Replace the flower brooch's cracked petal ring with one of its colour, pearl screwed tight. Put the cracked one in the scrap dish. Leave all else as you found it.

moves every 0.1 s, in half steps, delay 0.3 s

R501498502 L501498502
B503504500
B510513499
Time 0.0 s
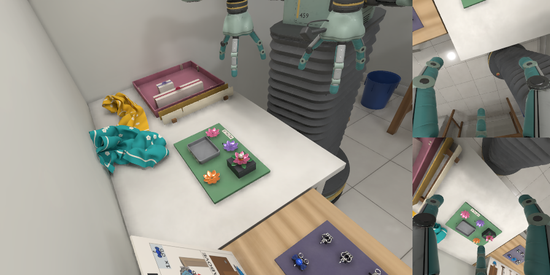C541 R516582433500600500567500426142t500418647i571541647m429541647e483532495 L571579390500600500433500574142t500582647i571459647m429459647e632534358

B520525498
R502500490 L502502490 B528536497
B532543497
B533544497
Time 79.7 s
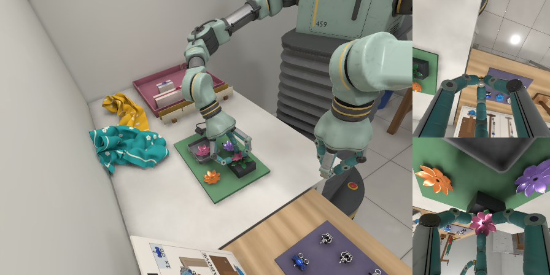C541 R505628369538585463585484550040t500473632i524514633m475515633e488571462 L552605332500600500597500476011t500513646i512493646m488493647e622551324

R507464497530500537500
R509464496530500537500
R511466495528500538500
R509468496524500535500
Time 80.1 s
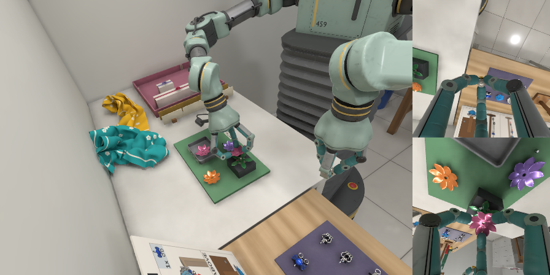C541 R505622369526593473587490549040t500473632i524514633m475515633e488561456 L552605332500600500597500476011t500513646i512493646m488493647e622551324

R510472498523502531500 L502496504
R506478499517502523500
R504486500511500515500
hold
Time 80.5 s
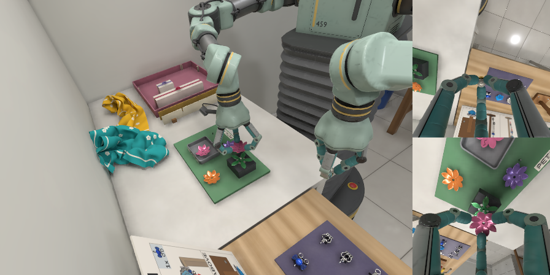C541 R505618368506599488588501548040t500473632i524514633m475515633e492549445 L552605332500600500597500476011t500513646i512493646m488493647e622551324

hold
R502496504501500502500
hold
hold
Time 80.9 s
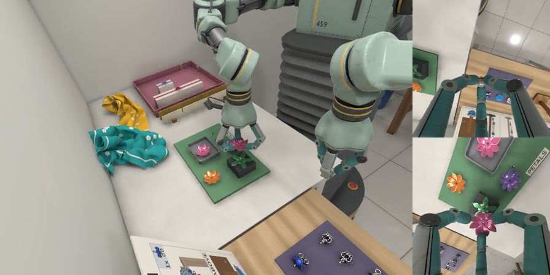C541 R506615368495600496588506548040t500473633i524514633m475515633e496544439 L552605332500600500597500476011t500513646i512493646m488493647e622551323

hold
R499516503
R499536503501500502500
R499550503
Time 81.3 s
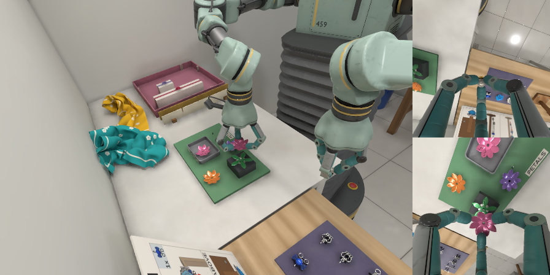C541 R506615368494600497588506548040t500473633i524514633m475515633e497544439 L552605332500600500597500476011t500513646i512493646m488493647e622551323

R499548503
R499540503
R502532504
R501524502499500503500
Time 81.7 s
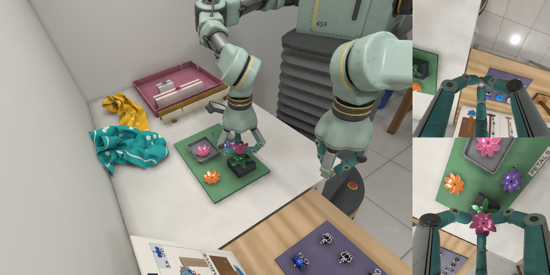C541 R506620368494600497587507548040t500473633i524514633m475515633e497547438 L552605332500600500597500476011t500513646i512493646m488493647e622551324

R502518504
R501514502
R500512504500500500500
hold
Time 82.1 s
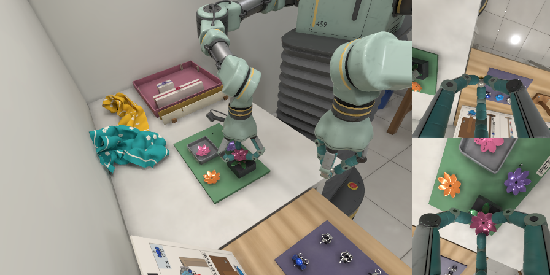C541 R506626368493600497587507548040t500473633i524514633m475515633e498551438 L552605332500600500597500476011t500513646i512493646m488493647e622551323

R500504504
hold
hold
hold
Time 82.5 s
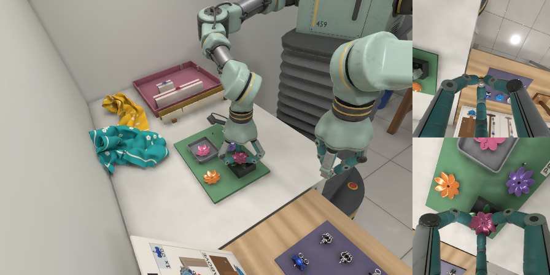C541 R506629368493600498587508548040t500473633i524514633m475515633e498552437 L552605332500600500597500476011t500513646i512493646m488493647e622551323

Rt500502499i497498498m503498498
Rt500501500i499499500m501499500
Rt500499500i501500500m499500500
Rt500498500i502501500m498501500
Rt500496500i504502500m497502500
Rt500495501i504503502m496503502
Rt500494504i506503505m495503505
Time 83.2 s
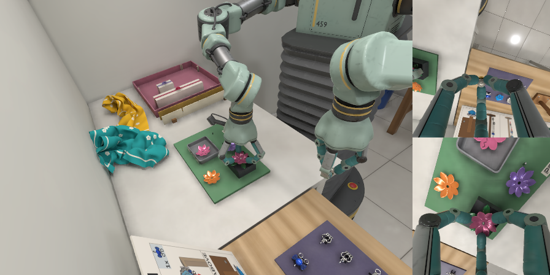C541 R506629368493600498587507548040t500473633i524515633m475515633e498553437 L552605332500600500597500476011t500513646i512493646m488493647e622551323

hold
Rt500497503
hold
hold
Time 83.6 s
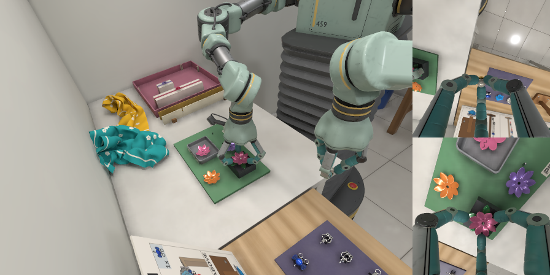C541 R506629368493600498587507548051t500468634i529517635m471517635e498553437 L552605332500600500597500476011t500513646i512493646m488493647e622551324

hold
hold
Rt500499501
hold
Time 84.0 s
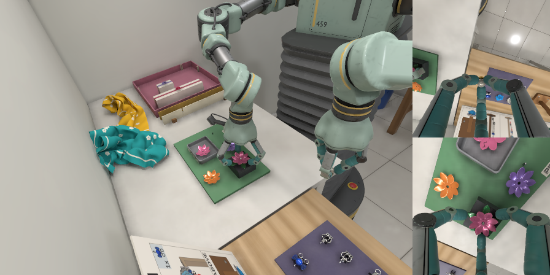C541 R506629368493600498587507548057t500465637i532518638m469519638e498553437 L552605332500600500597500476011t500513646i512493646m488493647e622551323

Lt499493497m508505496
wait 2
R501472502 L498496505
R498444505 L491498510
R488416523 L472498526
R477406546 L451500542
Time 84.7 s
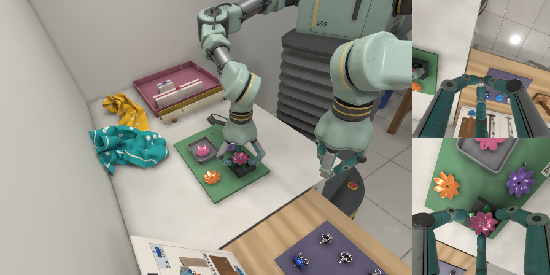C541 R506629368493600498587507548057t500464638i532518638m469519638e498553437 L552605332500600500597500476011t500513646i512493646m488493647e622551324

R457420576501500497500 L426500564
R444442600502500495500 L406502579
R433462615501500493500 L395502588
R431470621502500495500 L391502590
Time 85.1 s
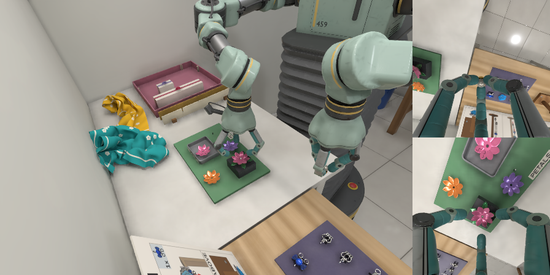C541 R504618370492600497587508548057t500464638i532518638m469519638e495545441 L549605334500600500597500476011t500513646i512493646m488493647e618552324

R430474623502500495500 L391502590
R432474622502500495500 L393502589
R436478616502500495500 L400504584t499494497i495502498
R442478605502500495500 L408504578501500502500
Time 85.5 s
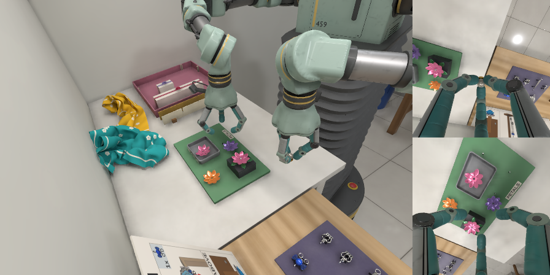C541 R494611387495600498588505548057t500464638i532518638m469519638e486539458 L532606348501600500597499476011t500513646i512493646m488493647e601553331

R450482590503500497500 L423510567
R459484575503500497500 L439516554
R469488558 L461522535
R478490543 L481524517
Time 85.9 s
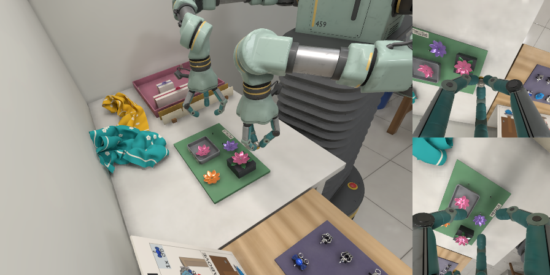C541 R483607407498600498588502548057t500464638i532518638m469519638e480537477 L515607362501600500597499476011t500513646i512493646m488493647e583553342

R490492526502500499500 L496518506
L501512502
hold
hold
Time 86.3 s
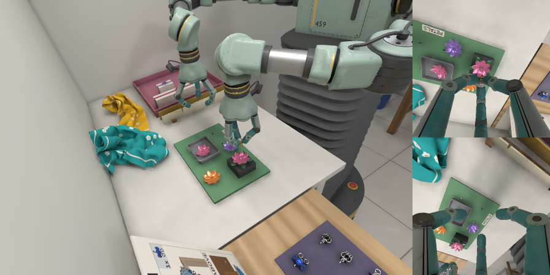C541 R477605418500600499588501548057t500464638i532518638m469519638e479536488 L507610369501600500597500476011t500513646i512493646m488493647e575555350

hold
hold
hold
hold
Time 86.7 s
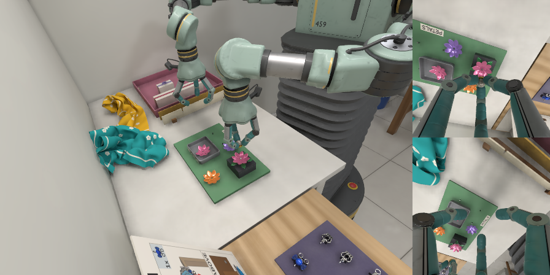C541 R476605419500600500588500548057t500464638i532518638m469519638e479535489 L506612369500600500597500476011t500513646i512493646m488493647e575556350

hold
R504498498 L505498498
R503496497 L507498497
hold
R504496498
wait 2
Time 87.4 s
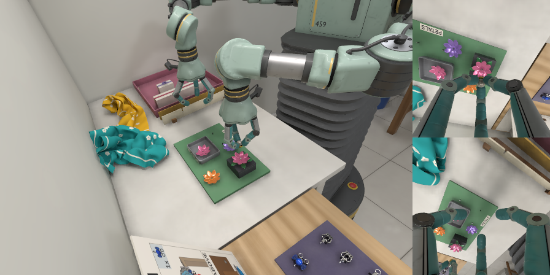C541 R476605419500600500588500548057t500464638i532518638m469519638e479535489 L507612369500600500597500476011t500513646i512493646m488493647e575556350

L504516498
L503536497
L505548496
L503546497
L504536498
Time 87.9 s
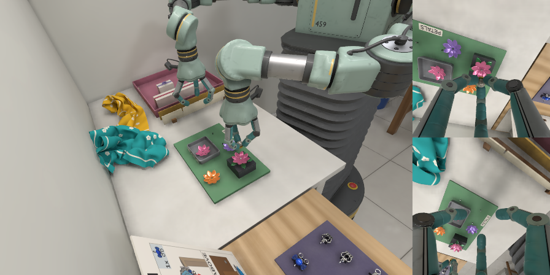C541 R476605419500600500588500548057t500464638i532518638m469519638e479535489 L507614369500600500597500476011t500513646i512493646m488493647e575556350

L503524501
L503514501
L504508500
hold
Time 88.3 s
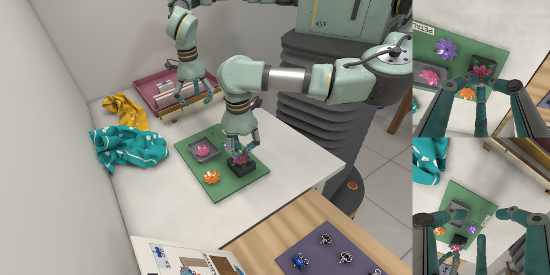C541 R476605419500600500588500548057t500464638i532518638m469519638e479535489 L507621368500600500597500476011t500513646i512493646m488493647e576561350

hold
Lt499495497i494502497m507506496
hold
hold
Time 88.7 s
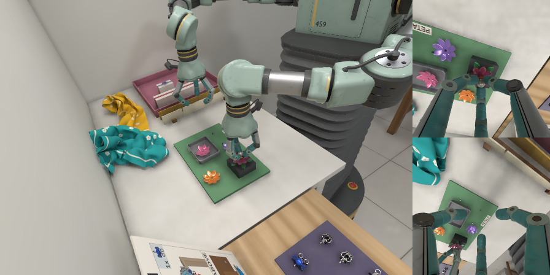C541 R476605419500600500588500548057t500464638i532518638m469519638e479535489 L507623368500600500597500476011t500513646i512493646m488493647e576563351

L503500501
L503502503
L503504503
L503504503500502500500
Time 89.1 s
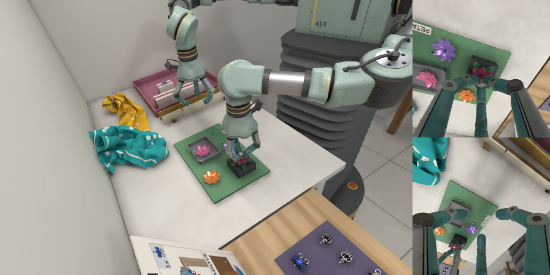C541 R476605419500600500588500548057t500464638i532518638m469519638e479535489 L507623368500600500597500476011t500513646i512493646m488493647e576563351

L503504501500510500500
L503502501500520500500
L503500501500540500500
L503498501500560500500
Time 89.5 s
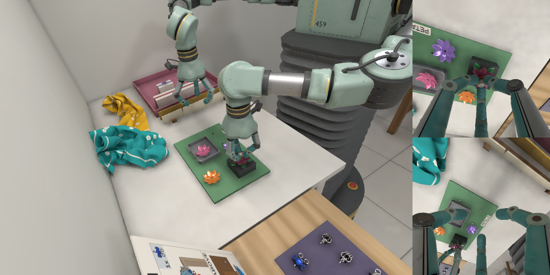C541 R476605419500600500588500548057t500464638i532518638m469519638e479535489 L507624368500600500597500475011t500513646i512493646m488493647e576564351

L503498501500590500500
L504498498500614500500t499494497i495503497m509505495
L504498500501630502500
L504498500501636502500t499493497i493504497m510505495e496484500
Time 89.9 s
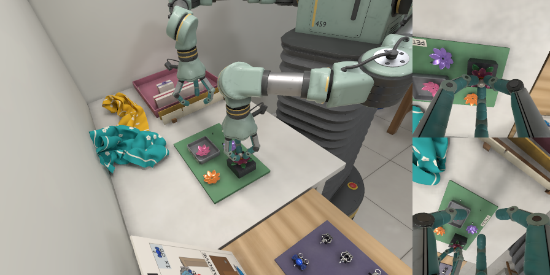C541 R476605419500600500588500548057t500464638i532518638m469519638e479535489 L507624368500600500588500453012t500513646i511492646m487494647e576563351

L504498500500638500500t499492496i492505496m511506494
L503498501500640500500t499492496
L503498501500640500500t499492496
L503498501500640500500
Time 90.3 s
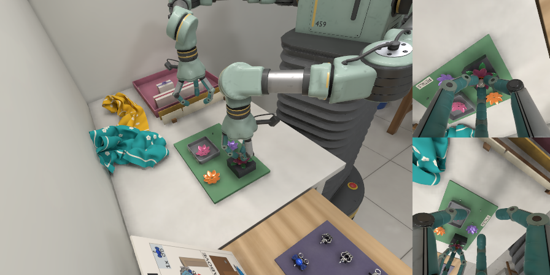C541 R476605419500600500588500548057t500464638i532518638m469519638e479535489 L507624368500600500535500406011t500513646i511493646m488494646e575559350

L504498500500640500500
L504498500500640500500
L504498500500640500500
L504498500500640500500
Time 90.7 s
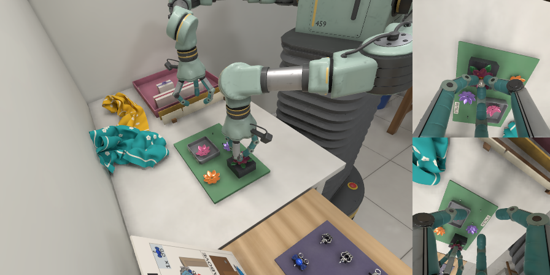C541 R476605419500600500588500548057t500464638i532518638m469519638e479535489 L507624368500600500458500409011t500513646i511493646m488494646e575555350

L504498500500640500500
L504498500500640500500
L504498500500642500500
L504498500500642500500
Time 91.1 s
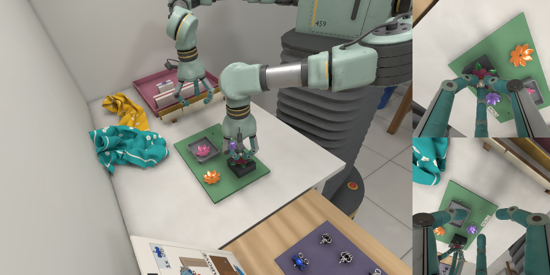C541 R476605419500600500588500548057t500464638i532518638m469519638e479535489 L507624368500600500406500466011t500513646i511493646m488494646e574551350

L504498500500640500500
L504498500500640500500e495494504
L503498501500640500500
L503498501500640500500
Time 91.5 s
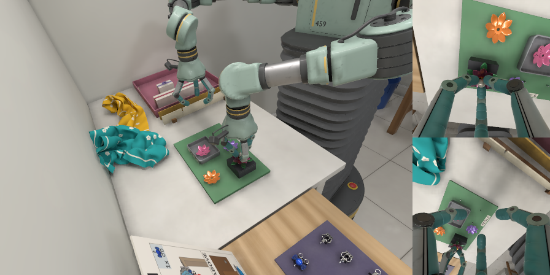C541 R476605419500600500588500548057t500464638i532518638m469519638e478535489 L507624368500600500410500544011t500513646i511493646m488494646e573548351

L504498500500640500500t499492497i492506496m511505495
L504498500502640499500
L504498500500640500500
L504498498500640500500
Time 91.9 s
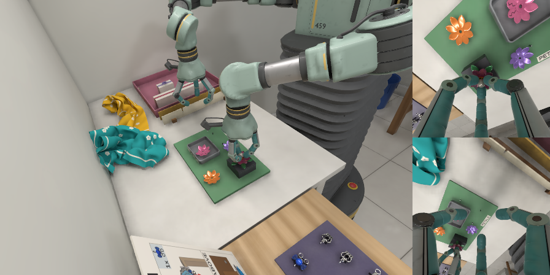C541 R476605419500600500588500548057t500464638i532518638m469519638e479536489 L507625368500600499468501595011t500513646i511493646m488493646e573546351

L502498499500642500500
L503498501500634500500
L503498501500596500500
L503498501500554500500
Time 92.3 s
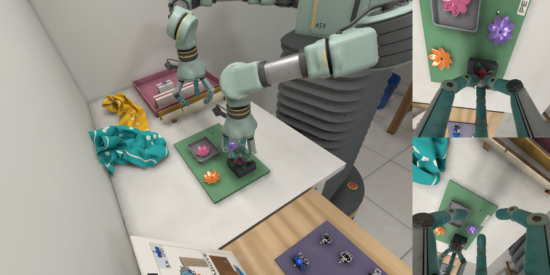C541 R476605419500600500588500548057t500464638i532518638m469519638e479536489 L507624368500600500546500589011t500513646i512493646m488493646e573544352

hold
Lt499495497i495503497m507505496
Lt499495497
Lt499495497
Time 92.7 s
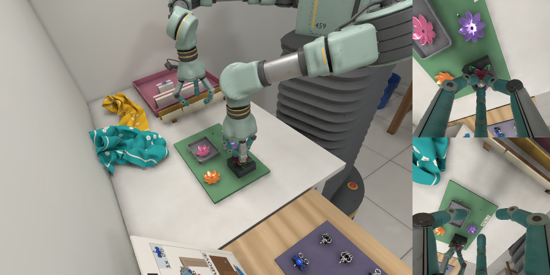C541 R476605419500600500588500548057t500464638i532518638m469519638e479536489 L507625368500600500584500555011t500513646i512493646m488493647e572542352

L504498500500498500500t500497499i497502499m504502498
L504498500500494500500t500499500i499500500m501500500
L504498500500470500500t500501500i501499500m499499500
L504498498500430500500t500503500i502499500m498499500
L504498498501394502500t500504500i503498500m497499500
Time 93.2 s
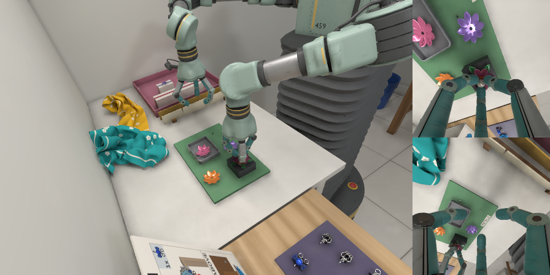C541 R476605419500600500588500548057t500464638i532518638m469519638e479536489 L507625368500600500584500554012t500514646i512493646m488493647e572542352

L504498498501374502500t500503500
L503498501501366502500m498499500
L503498501500364500500t500501500
L503498501500362500500
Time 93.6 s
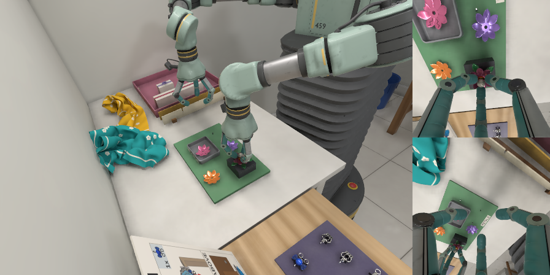C541 R476605419500600500588500548057t500464638i532518638m469519638e479536489 L507625368500600500557500582018t500517646i515491646m485491647e572543352

L503496501500362500500m499500500
L503496501500362500500i501500500
L504496500500362500500
L504498500500362500500
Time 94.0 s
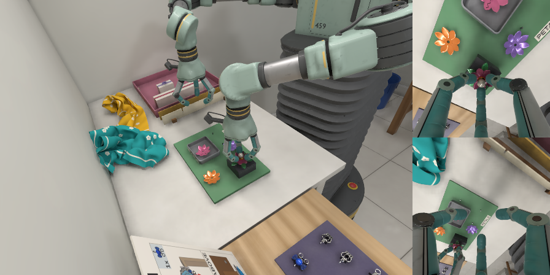C541 R476605419500600500588500548057t500464638i532518638m469519638e479536489 L507625368500600500483500599021t500518646i516491646m484491647e573544352

L504498500500362500500
Re500502496 L503498501498362501500e502524499
L504498500498362501500
L503496501498362501500
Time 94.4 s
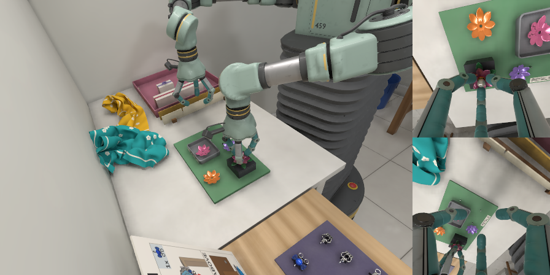C541 R476605419500600500588500548057t500464638i532518638m469519638e479536489 L507625368500600500419500558022t500518646i517491647m483491647e573546351

L504496500501362502500
L504498500501362502500
L504498500501362502500
L503498501500362500500
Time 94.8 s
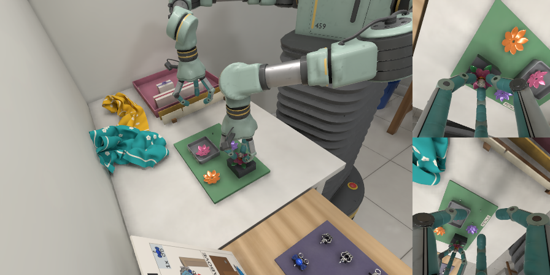C541 R476605419500600500588500548057t500464638i532518638m469519638e479536489 L507625368500600500401500484022t500518646i517491647m483491647e574549351

L503496501500364500500
L503496501500364500500
L503496501500362500500
L504498500500362500500
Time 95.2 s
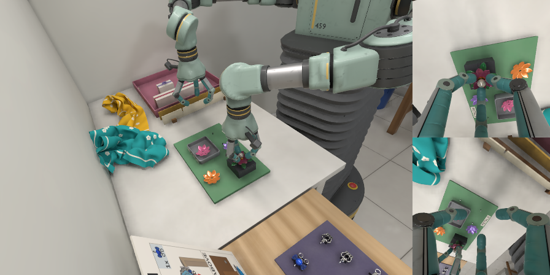C541 R476605419500600500588500548057t500464638i532518638m469519638e479536489 L507625368500600500441500419022t500518646i517491647m483491647e575552350

L504498500500362500500
L503498501501362502500
L503498501501362502500
L502498499500362500500
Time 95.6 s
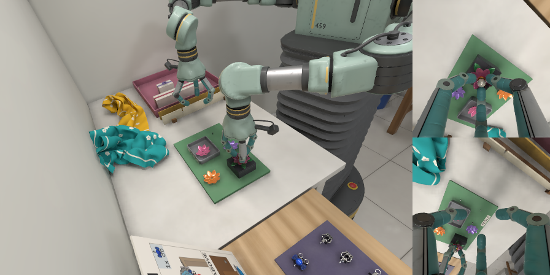C541 R476605419500600500588500548057t500464638i532518638m469519638e479536489 L507624368500600500515500401022t500518646i517491647m483491647e575555350

L502496499500362500500
L504498500500386500500
L504498500500428500500
hold
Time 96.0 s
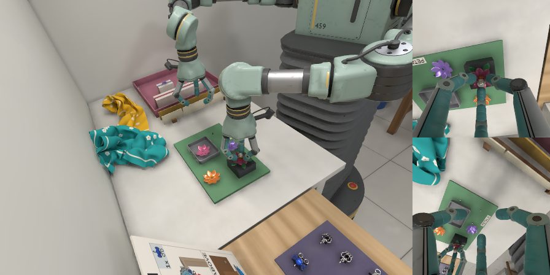C541 R476605419500600500588500548057t500464638i532518638m469519638e479536489 L507625368500600500580500441022t500518646i517491647m483491647e575559350

hold
L503496501
hold
hold
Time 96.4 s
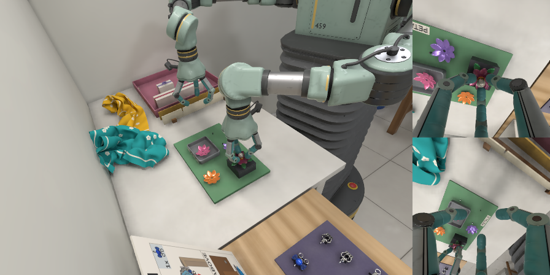C541 R476605419500600500588500548057t500464638i532518638m469519638e479536489 L507625368500600500597500477022t500518646i517491647m483491647e575561350

hold
L503498501500502500500t500496500i496502500m505503500
L503498501500510500500
L504498500500530500500t500496500i496502500m505503500
L504496498501554502500t500496500i495502500m505503499
L504496498500588500500t500501500i496503500m501500499
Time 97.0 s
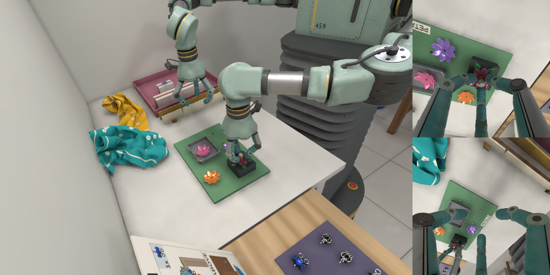C541 R476605419500600500588500548057t500464638i532518638m469519638e479536489 L507625368500600500597500477018t500517646i515491647m485492647e575561350

L504498500500616500500t500498499i497502498m504502498e495486502
L503498501500634500500t500495498i494505496m508504496
L503498501500640500500t500491496i491506494m513506494
L503498501500642500500t500491496i490506494m513506493
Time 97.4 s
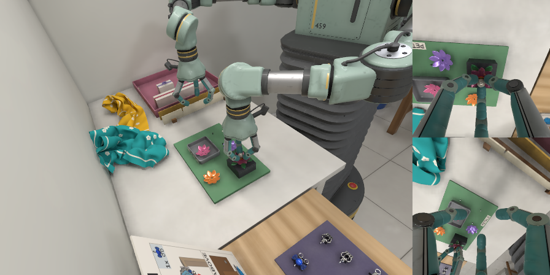C541 R476605419500600500588500548057t500464638i532518638m469519638e479536489 L507624368500600500584500446013t500515647i512492648m487493647e575560350

L504496500500644500500i490506494
L504496500500644500500m511506494
L504496500500644500500
L503498501500644500500
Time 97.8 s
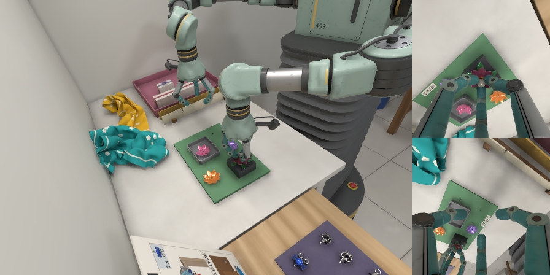C541 R476605419500600500588500548057t500464638i532518638m469519638e479536489 L507625368500600500521500402011t500514646i512493646m489494647e575556350

L503498501500644500500
L504498500500644500500
L504496498500644500500
L504496500500644500500
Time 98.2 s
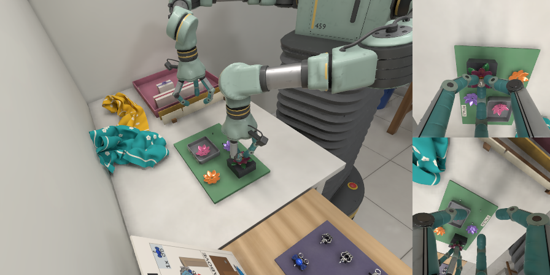C541 R476605419500600500588500548057t500464638i532518638m469519638e479536489 L507625368500600500443500418011t500514646i512493646m488494647e574552350

L504496500500644500500
L504498500500644500500
L504498500500642500500
L502498499500644500500
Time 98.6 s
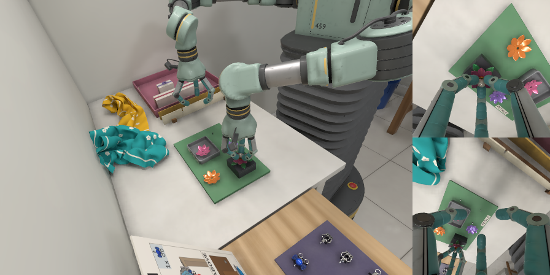C541 R476605419500600500588500548057t500464638i532518638m469519638e479536489 L507625368500600500401500485011t500514646i512493646m488494647e574549351

L503498501500644500500
L503498501500644500500
L503498501500644500500
L504498500500644500500
